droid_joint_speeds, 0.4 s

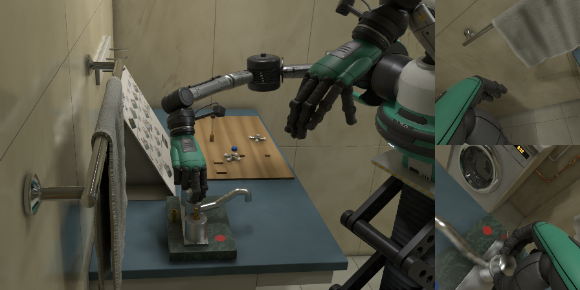R joints 92 34 -85 60 117 -70 -64, 619 -143 106, 0 0 -100, 12 99 0, 28, tips 16 25 124, 23 67 125, 6 68 125, -10 41 65, -21 39 58. L joints 99 40 -45 93 62 -108 37, 561 206 402, 0 0 -100, -100 0 0, 96, tips 15 12 123, 21 -106 124, 4 -106 125, -13 -107 122, -28 -104 102. Torso joints 212. Base. Camera 1052 780 669, -43 -81 -39, -89 45 5

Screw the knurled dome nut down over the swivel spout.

[0.28, 0.42, -0.50, 0.95, -0.90, 0.93, 2.28, 0.88, 0.000, 0.007, -0.004, -0.001, -0.007, -0.001, 0.000, -0.008, -0.001, 0.000, 0.000, -0.006, -0.001, 0.001, -0.005, 0.00, 0.00, 0.00, -0.01, 0.00, 0.00, 0.00, 0.00, 0.000, 0.000, 0.000, 0.000, 0.000, 0.000, 0.000, 0.000, 0.000, 0.000, 0.000, 0.000, 0.000, 0.000, 0.000, 0.001, 0.000, 0.000, 0.000]
